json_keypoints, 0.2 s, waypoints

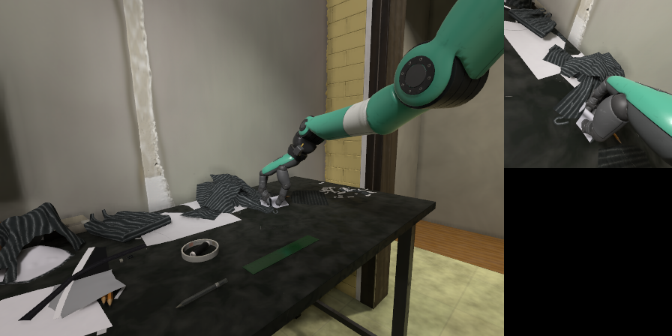R 786 -146 769, 1 0 -100, 95 32 1, 13, tips 22 44 151, 30 75 152, 6 79 153. Camera 194 430 1036, 76 -62 -18, -64 -77 -4
{"arm": {"points": [784.9, -146.8, 888.7, 770.6, -151.6, 768.5, 801.9, -141.0, 768.9], "thumb": [22.5, 43.5, 150.6], "index": [29.7, 75.2, 152.3], "middle": [6.0, 78.7, 153.0]}}

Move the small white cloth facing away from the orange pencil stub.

{"arm": {"points": [786.8, -146.1, 888.5, 773.4, -150.7, 768.3, 802.9, -140.7, 768.6], "thumb": [22.5, 45.5, 150.6], "index": [29.7, 75.2, 153.3], "middle": [6.0, 78.3, 153.1]}}
